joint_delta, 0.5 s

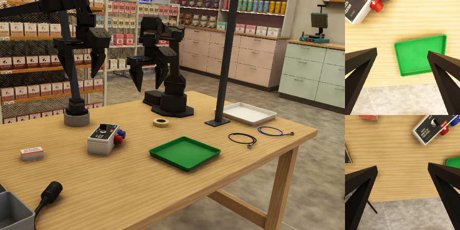R joints 51 15 61 2 105 50, 321 -136 274, -2 1 -100, -3 100 1, 66. L joints 54 27 53 -1 103 50, 344 87 223, 0 4 -100, 6 100 4, 66. Camera 1154 -554 477, -69 65 -32, 66 75 8

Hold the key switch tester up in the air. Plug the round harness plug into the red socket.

R484478556502452383500 L500507500513500544500
